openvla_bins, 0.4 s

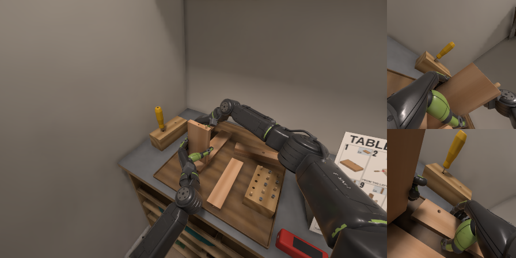R 30 36 766, -10 79 60, -83 -40 38, 64, tips 15 10 124, 21 89 126, 4 90 126, -13 90 122, -28 84 109. L 23 57 616, 61 -50 62, 79 37 -48, 86, tips 15 5 124, 22 -103 125, 4 -88 127, -12 -93 123, -29 -96 107. Base. Head -13 38. Camera 522, 0 -79 -61

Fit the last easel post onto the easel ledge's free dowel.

128 128 128 128 128 128 180 128 129 128 128 124 128 128 124 128 128 124 128 128 130 128 128 128 128 128 128 128 189 128 128 128 128 128 128 128 128 128 128 128 128 128 128 128 128 128 128 128 128
